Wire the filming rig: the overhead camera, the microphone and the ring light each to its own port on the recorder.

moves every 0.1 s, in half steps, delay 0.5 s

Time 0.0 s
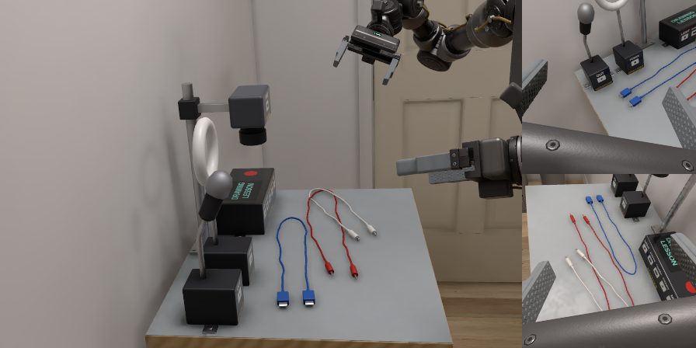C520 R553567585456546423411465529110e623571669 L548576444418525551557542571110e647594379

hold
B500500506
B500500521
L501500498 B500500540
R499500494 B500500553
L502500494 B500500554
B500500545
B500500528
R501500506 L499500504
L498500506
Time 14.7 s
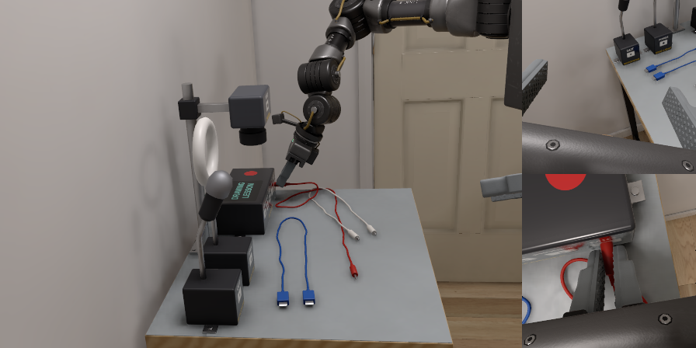C520 R503636593449586507514500599010e556541638 L566576423409525534542542580110e675594378

hold
R502498497500500500514
hold
hold
hold
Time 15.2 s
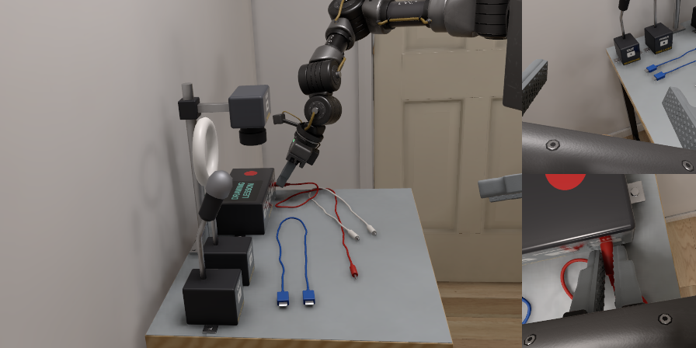C520 R503636593448585507515501599010e557541638 L565576423410525534542542580110e675594378

R503496500
R510484500
R517466493500496500500
R532448466500486500500
R542442437502472501500
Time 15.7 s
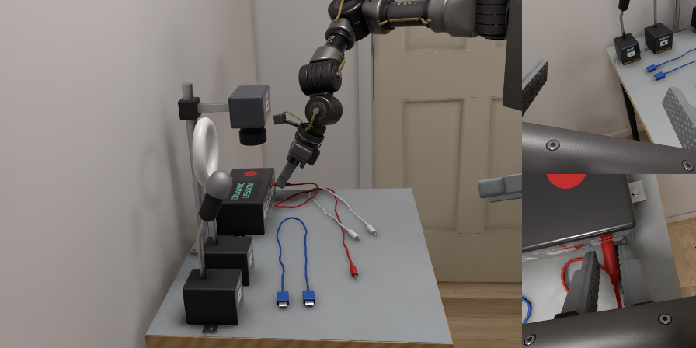C520 R503636593448585507515501599024e557541638 L565576423410525534542542580110e675594378

R542456402502456501500e483482483
R537478379502442501512e472490470
R532496368500436500500e468498462
R529502369500436500500e467510460
R527500365497434500500e467508457
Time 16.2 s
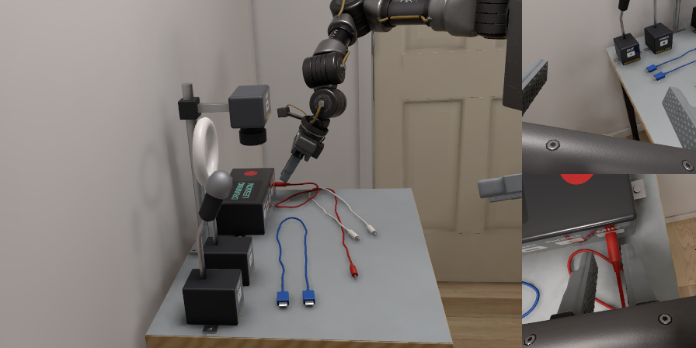C520 R507630590447585505511501599024e558539639 L565576423410525534542542580110e675594378

R526502364497432500500e463508452
R514504363497430500500
R500502362499430502500
R485502366497430500500
R476502368497428500500
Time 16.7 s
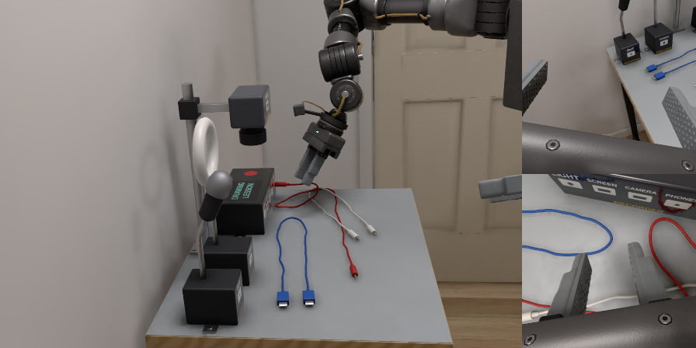C520 R517624559450584479461499592036e550538630 L565576423410525534542542580110e675594378

R471502371497430500500e460500408
R470502373497432500500e462498392 Le498498499
R472510374497440500500e465504380
R478518376497450500500
R485528384499466502500
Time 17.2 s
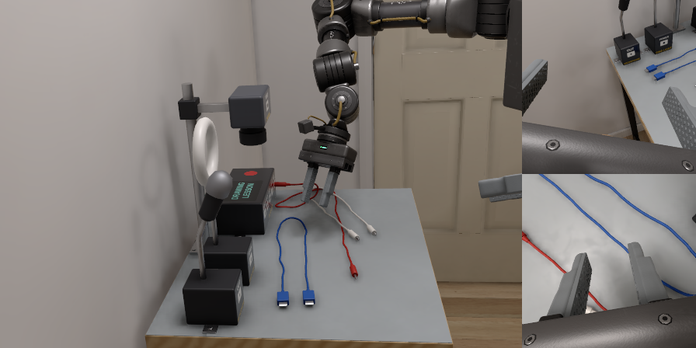C520 R518625529467584456420500560036e542539617 L565576423410525534542542581110e675594378

R491532398499480502500
R496530423
R498524447500498500500
R499512474
hold
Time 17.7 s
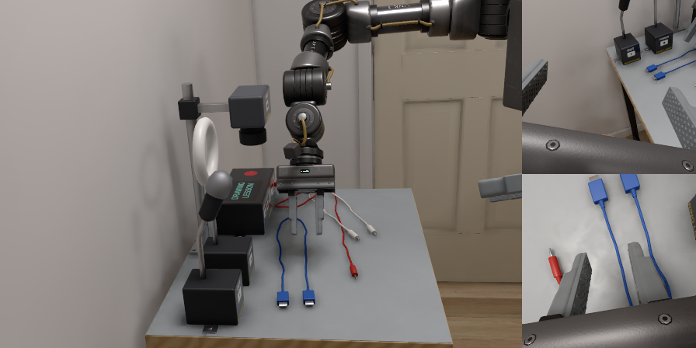C520 R512627495497583444400501506036e533542584 L565576422410525534542542581110e675594378

hold
R499500502
hold
hold
hold
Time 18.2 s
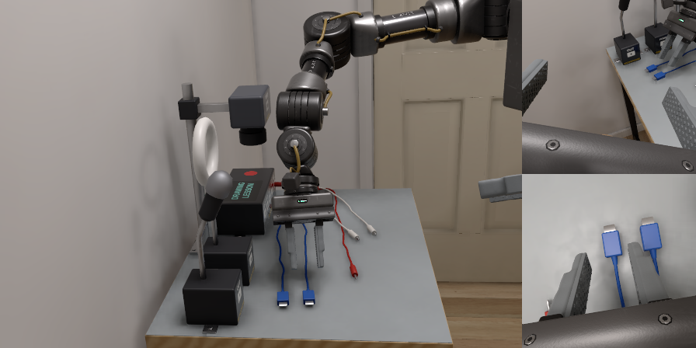C520 R511633480500583444400500500036e533546571 L565576422410525534542542581110e675594378

R501506498
R500516493
R501528488499502502500
R499536484
R499540484500504500500
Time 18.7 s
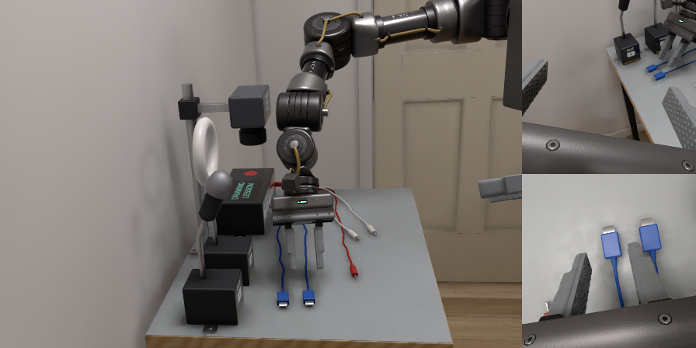C520 R511633480500583444400500500036e533546571 L565576423410525534542542581110e675594378

R499536484
R500528486
R500518493
R501510496
hold
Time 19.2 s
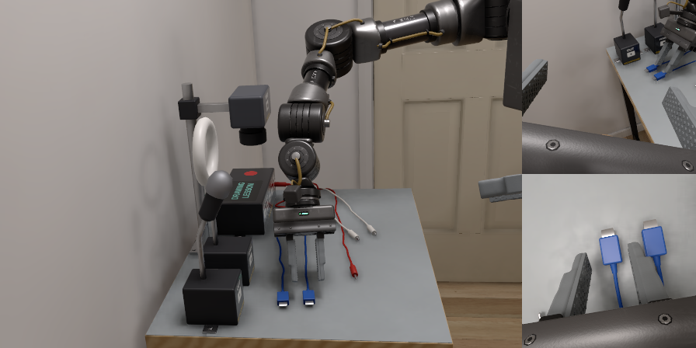C520 R511639478499583444400500501036e534550568 L565576423410525534542542581110e675594378

hold
hold
R500500500499502502464
hold
R500500500500500500500
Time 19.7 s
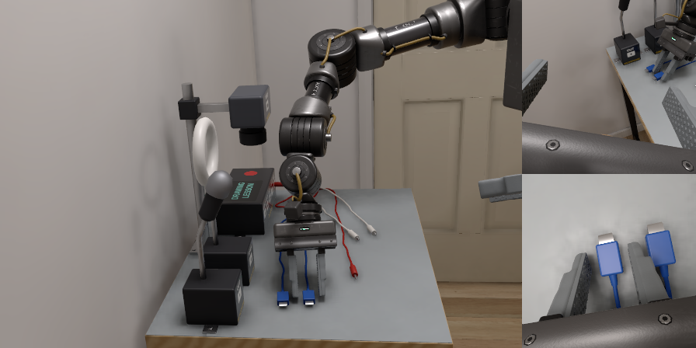C520 R511644475499583444400500502036e535555564 L565576423410525534542542580110e675594378

hold
hold
hold
hold
hold
R500480503
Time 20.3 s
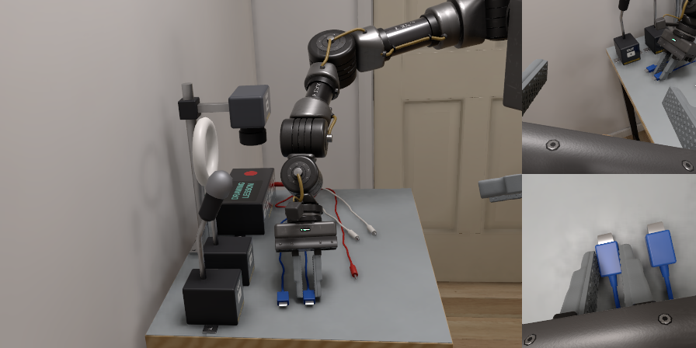C520 R511645475498583444400500503020e535555564 L565576423410525534542542580110e675594378

R500460507500504500500
R501436530500516500500
R504430557500530500500
R506446592500548500500e496462605
R507474615498560499500e504478611
R507496625498566499500e512498607
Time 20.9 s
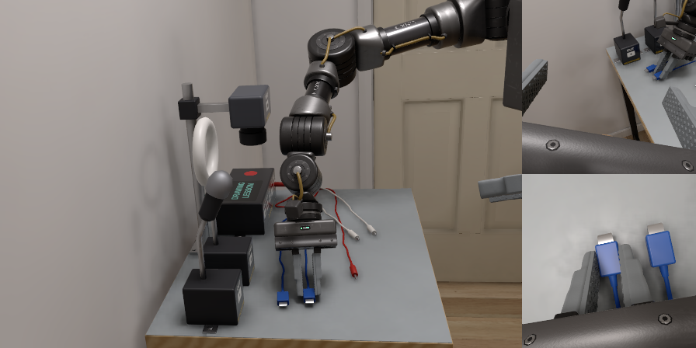C520 R511642475498583444400500503020e535555564 L565577422410525534542542581110e675594378

R506502629500570500500e516504598
R509502629500570500500e519502584
R509502632501568498500e519496573
R509502632501568498500e519496560
R508504633501568498500e517492549
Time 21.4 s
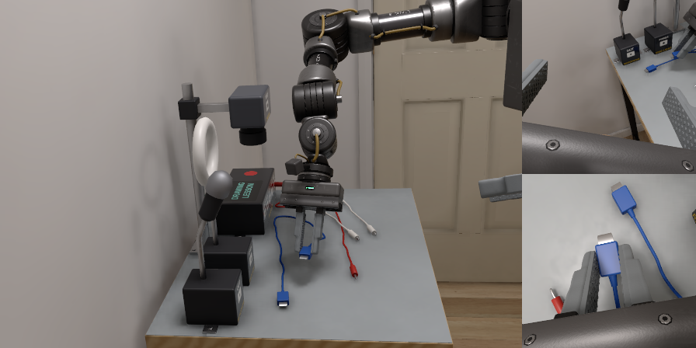C520 R512631495478582448407500538020e533546584 L565576423410525534542542580110e675594378

R510506635502570501500e510490534
R510504635502570501500
R510504635503570500500
R504506633503568500500
R483512620503560500500
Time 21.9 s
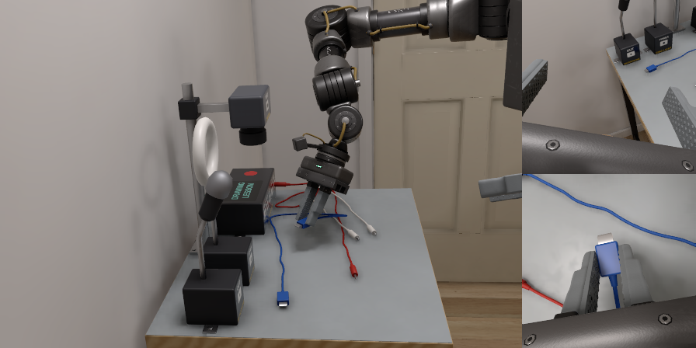C520 R514631527453582468444501583020e538546605 L565576423410525534542542580110e675594378

R461518600503546500500e513500524
R450520563501528498500e509498521
R455516532
R474508509
hold
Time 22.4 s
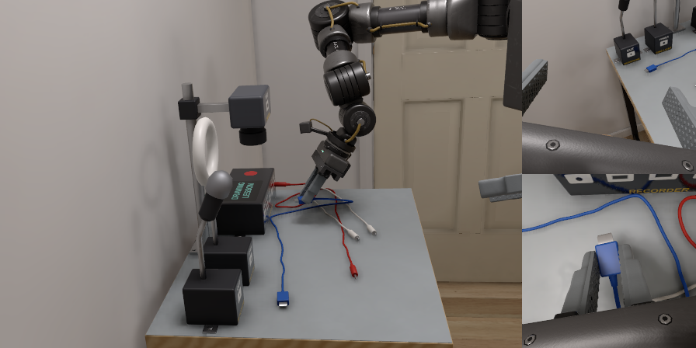C520 R515632559443582498498501600020e541543613 L565576423410525534542542580110e675594378

hold
R500500500
hold
R496500502500502500500
R492500501
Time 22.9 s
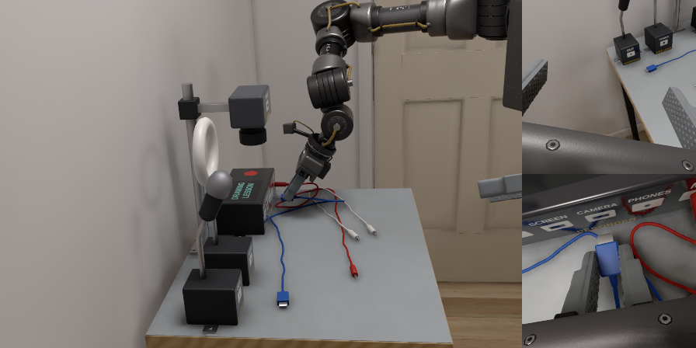C520 R506635570444583508515500599020e543544617 L565576423410525534542542580110e675594378

R486500502
R484500501
R485500504
R488500504
R490500503
R490500500
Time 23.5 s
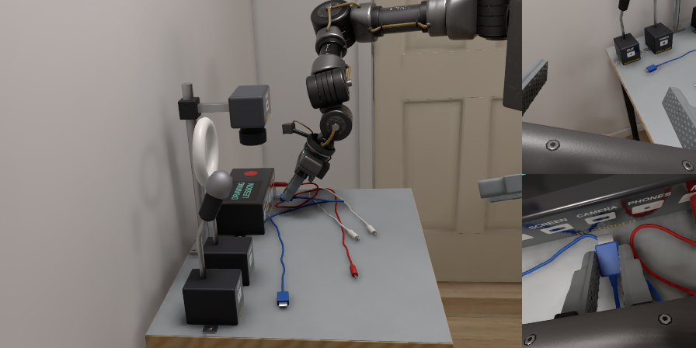C520 R505635571444582509515500599020e543544617 L565576423410525534542542580110e675594378

R489500502
R487500501
R486500502
hold
hold
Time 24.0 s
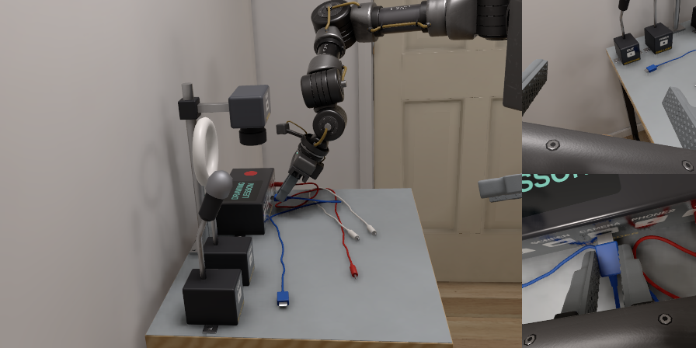C520 R502636571444583509515500599020e543544618 L565576423410525534542542580110e675594378

hold
R486500502
R480500503
R478500504
R475500504
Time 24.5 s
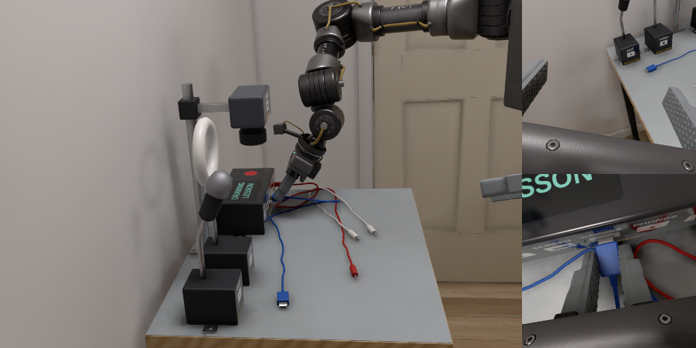C520 R501635571445583508515500599020e543544618 L566576423409525534542542580110e675594378

R472500505501502506500
hold
hold
hold
R486500502
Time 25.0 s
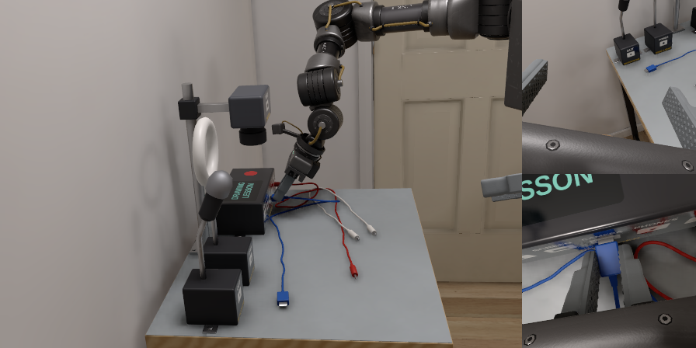C520 R500635571446584508515500599020e543544618 L566576422409525534542542581110e675594378

R493500503
R499500502
R503500500
hold
hold
hold
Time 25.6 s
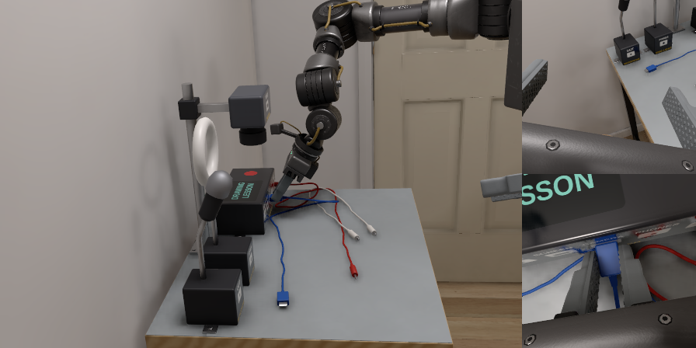C520 R499636571445583509515500599020e543544618 L565576423410525534542542581110e675594378

R503498500500500500513
hold
hold
hold
hold
hold
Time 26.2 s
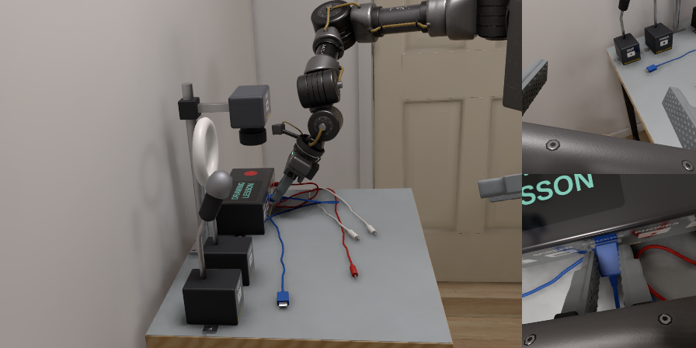C520 R499636571444582509516500599020e543544618 L565576423410525534542542580110e674594378

R506490499
R514472498
R527454490500486500500
R542442479500464497500
R548454468501442496500
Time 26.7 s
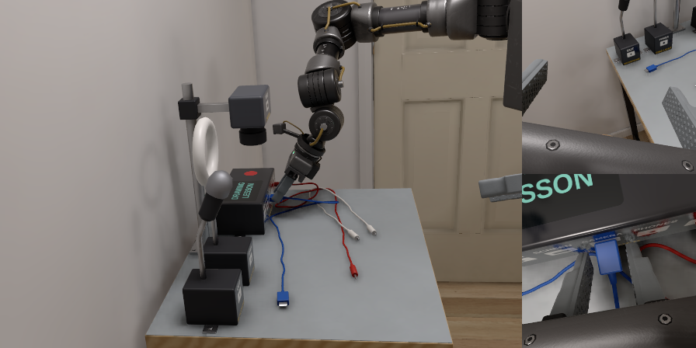C520 R500635571444582509516500599033e543544618 L565576423410525534542542580110e675594378

R543480464501424496500
R537504462502416494494e552508576
R534510463501412496500e551508563
R539508459501412496500
R551504460501410496500
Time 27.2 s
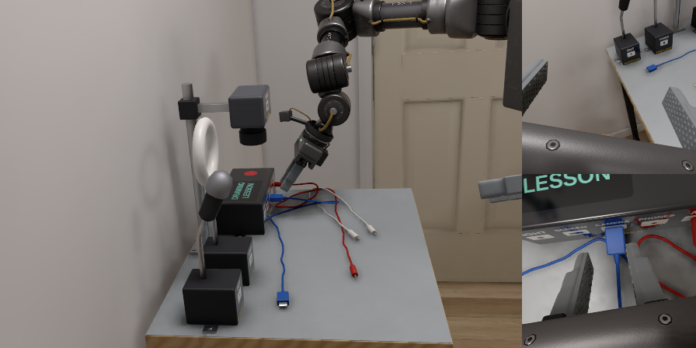C520 R507625567444583497494500600033e547539626 L565576422410525534542542580110e675594378

R563500459502412497500
R575498460502410497500
R581498462505412496500
R585496463505412496500e483488483
R588506462504418498500e470490469
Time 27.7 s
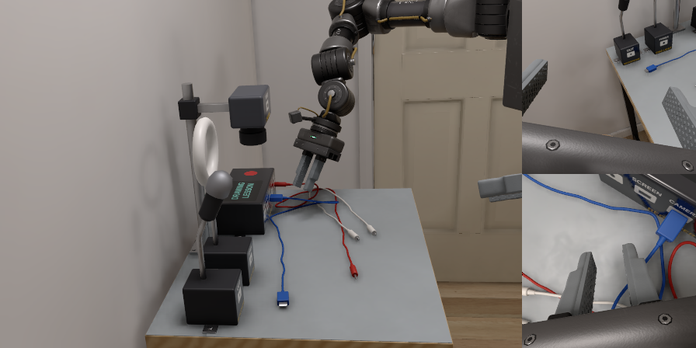C520 R516626559460585467435499576027e556541638 L565576423410525534542542580110e675594378

R591522459503428500500
R578534462503448500500
R557536472503472500500
R530530485
R513516495500498500500
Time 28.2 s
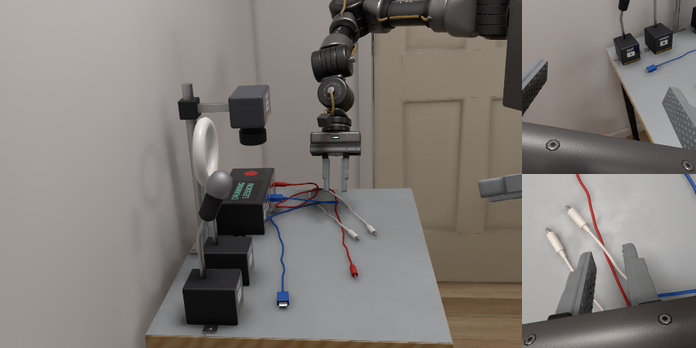C520 R535626550494588452401500511027e557540638 L565576423410525534542542580110e675594378

hold
hold
hold
hold
hold
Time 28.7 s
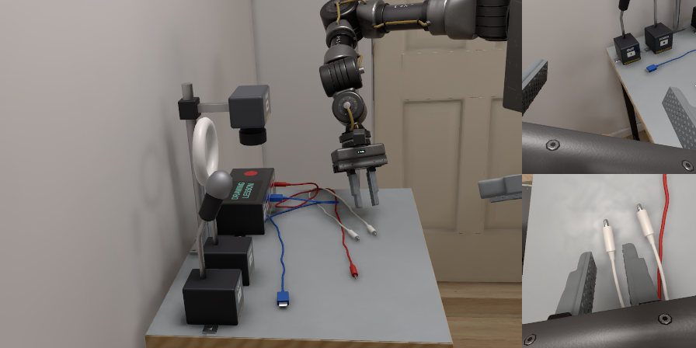C520 R550633543509589454402500480027e550543630 L565576423410525534542542580110e674594377

R497500500
hold
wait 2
R501506496
R500514493500502500500
R502526487
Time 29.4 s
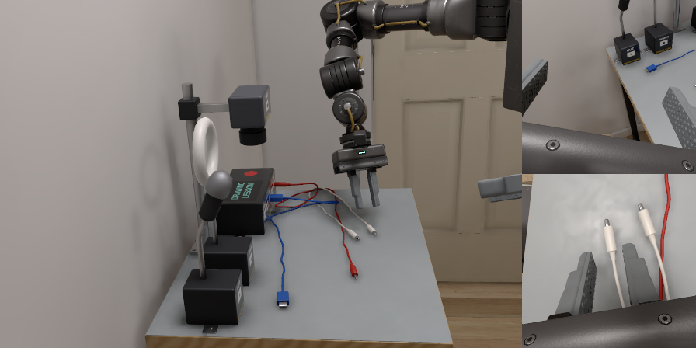C520 R550633543509588454402500480027e550543630 L565576423410525534542542580110e674594378

R504536483500502500500
R506540482500502500500
R504538483500504500500
R502528487
R501518491
R502510494
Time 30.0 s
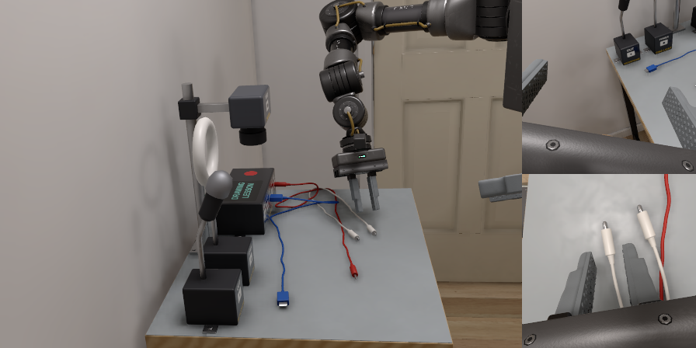C520 R550636542509588454402500481027e549545628 L565576423410525534542542580110e674594378

hold
R500502500
hold
R500500500500500500473
hold
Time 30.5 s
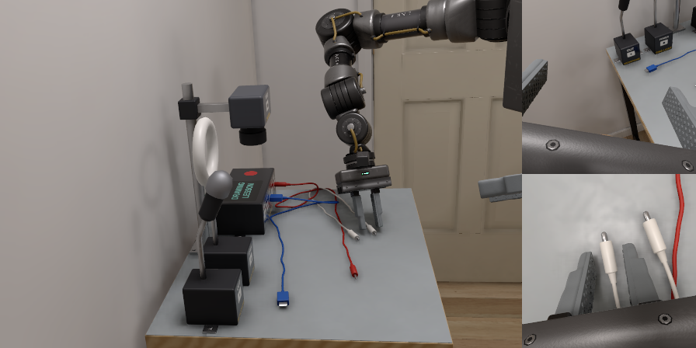C520 R550644538508588454402500483027e547550623 L565576423410525534542542580110e674594377

hold
hold
hold
hold
hold
hold
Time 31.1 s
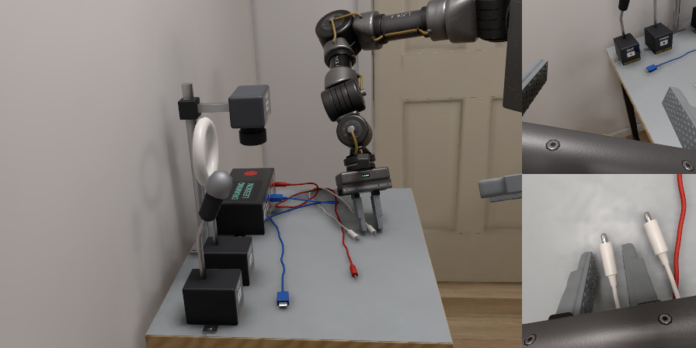C520 R550645538508588454402500483019e547551623 L565576423410525534542542580110e674594378

R500478500
R497456500500506500500
R483434503498524499500
R468430504498546499500e513462526
R451450507497568500500e512472521
R444480509499580502500
R440500512499586502500
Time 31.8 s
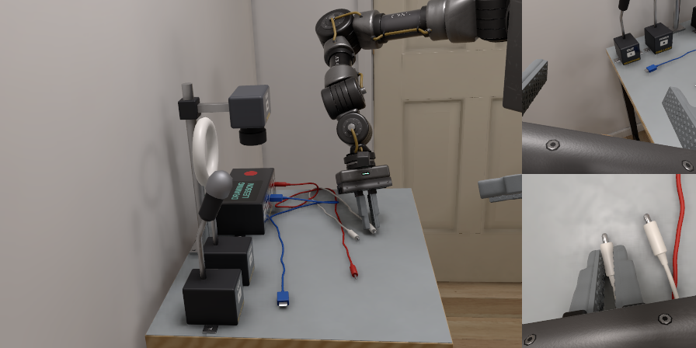C520 R550641538507588454401500484011e547549624 L565576423410525534542542580110e674594378

R437502512497586500500
R439502513497588500500
R441502514499586502500e462488439
R441502517500588503500
R441502517500588503500
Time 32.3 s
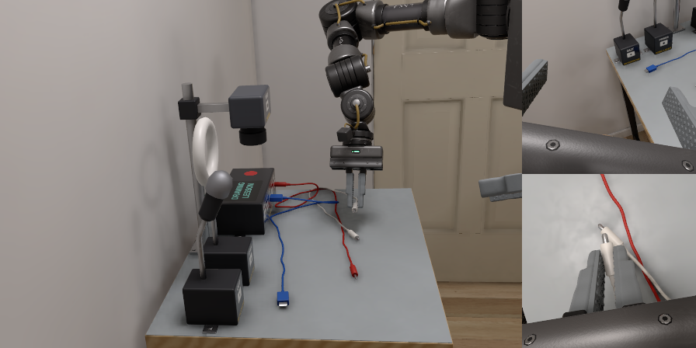C520 R539631539482588456408500538011e549544627 L565576423410525534542542580110e675594378

R443502518500588503500
R440502519502586504500
R428508522502576504500
R415514523502562501500e482494436
R422518520502538501500
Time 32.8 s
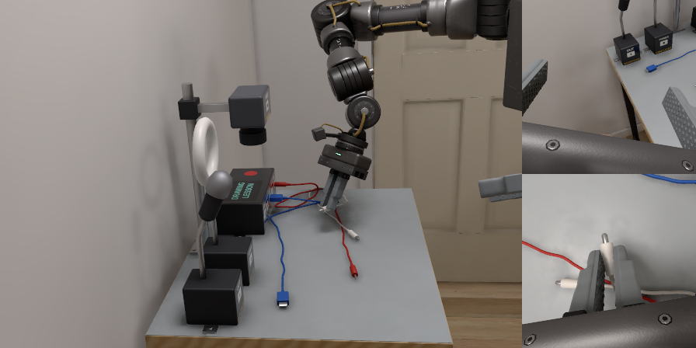C520 R526632543457587475451501587011e543543618 L565576423410525534542542581110e675594378

R442514513
R471510506500504500500
hold
hold
hold
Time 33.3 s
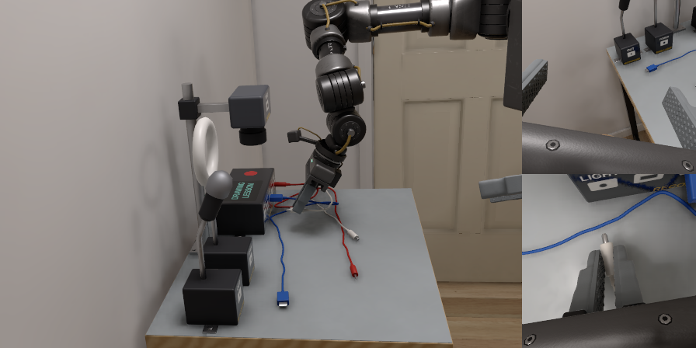C520 R506634548449586507514500599011e535540593 L565576422410525534542542581110e675594378

hold
hold
hold
R503500500
hold
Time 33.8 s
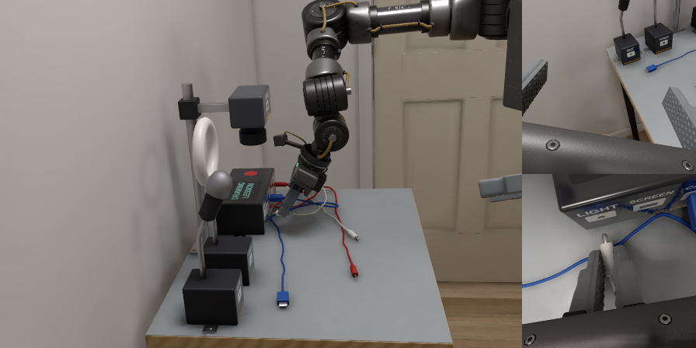C520 R503636548449586508515500599011e535541594 L565576423410525534542542580110e675594378

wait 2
R496500502
R493500503500500497500
R490498503
R488498504498500496500
R489498502
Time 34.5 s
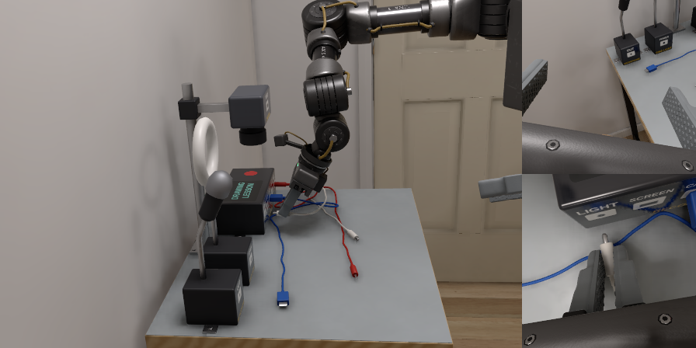C520 R503636548449586508515500599011e535541594 L565576423410525534542542580110e675594378

R490500503500500497500
R492500501
R492500501
R489498502
R489498502
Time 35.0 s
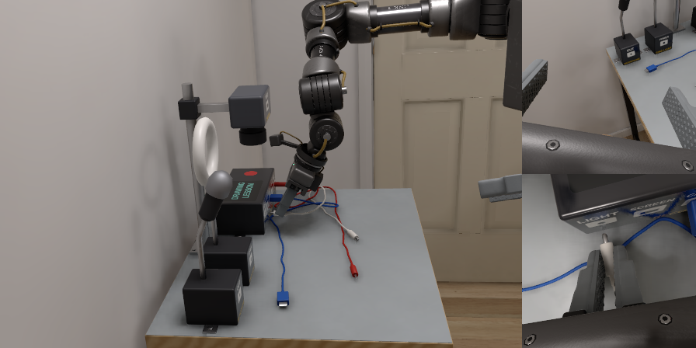C520 R500636549451587507515500599011e535541595 L565576423410525534542542580110e675594378

R489498502
R488500504
R489500502
hold
hold
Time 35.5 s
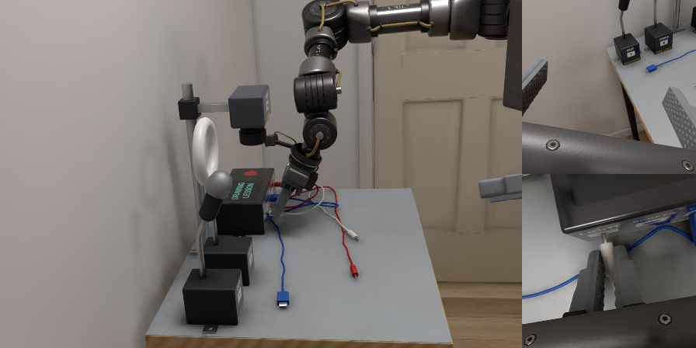C520 R498636549452588507515500599011e535541596 L565576423410525534542542580110e675594378

R486498502
R482498504
R478498504500502503500
R475498504
R474500506
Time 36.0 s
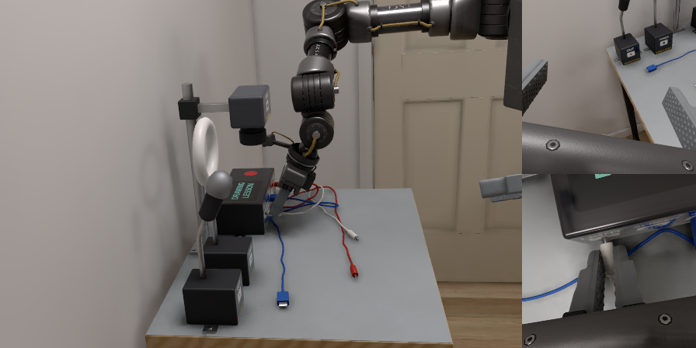C520 R498636549453588507515500599011e535541596 L565576423410525534542542581110e675594378

hold
hold
hold
R488498504
R493498503
